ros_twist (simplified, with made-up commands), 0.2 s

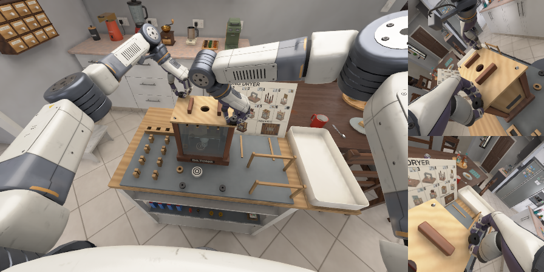R 540 -55 310, 0 0 -100, 17 -99 0, 19, tips 14 29 124, 24 63 125, 6 63 125, -10 43 56, -22 42 50. L 676 165 310, 0 -1 -100, 17 98 -1, 19, tips 15 -29 124, 24 -63 125, 6 -64 125, -10 -43 56, -22 -41 51. Base. Head 6 50. Camera 128 7 692, 64 7 -76, 11 -99 0

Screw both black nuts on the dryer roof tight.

right_twist: {linear: {x: -0.003, y: -0.002, z: 0.001}, angular: {x: 0.00, y: 0.00, z: 0.00}}
right_gripper: {position: 0.005}
right_thumb: {thumb_x: -0.005, thumb_y: -0.035, thumb_z: 0.015}
right_index: {index_x: 0.001, index_y: 0.018, index_z: 0.005}
right_middle: {middle_x: 0.001, middle_y: 0.017, middle_z: 0.007}
right_ring: {ring_x: 0.000, ring_y: 0.000, ring_z: 0.000}
right_little: {little_x: 0.000, little_y: 0.000, little_z: 0.000}
left_twist: {linear: {x: 0.000, y: 0.000, z: 0.000}, angular: {x: 0.00, y: 0.00, z: 0.00}}
left_gripper: {position: 0.004}
left_thumb: {thumb_x: 0.000, thumb_y: 0.000, thumb_z: 0.000}
left_index: {index_x: 0.000, index_y: 0.000, index_z: 0.000}
left_middle: {middle_x: 0.000, middle_y: 0.000, middle_z: 0.000}
left_ring: {ring_x: 0.000, ring_y: 0.000, ring_z: 0.000}
left_little: {little_x: 0.000, little_y: 0.000, little_z: 0.000}
cmd_vel: {linear: {x: 0.000, y: 0.000}, angular: {z: 0.00}}
head: {pan: 0.00, tilt: 0.00}
